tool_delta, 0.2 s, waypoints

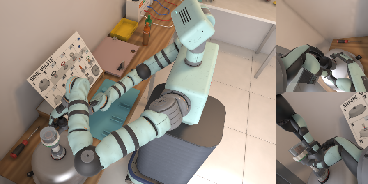R -275 835 475, -36 14 -92, -93 0 37, 47, tips 13 9 104, 18 70 105, 4 69 105. L -274 797 474, 0 100 0, 82 0 58, 50, tips 13 -8 105, 20 -71 106, 6 -70 106. Base. Camera 1839, 5 77 63, 100 -6 0

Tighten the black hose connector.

R500500500500500500499t500499500i500500500m500500500 L500500501500500500492t500495500i500504500m500505500 B500500500
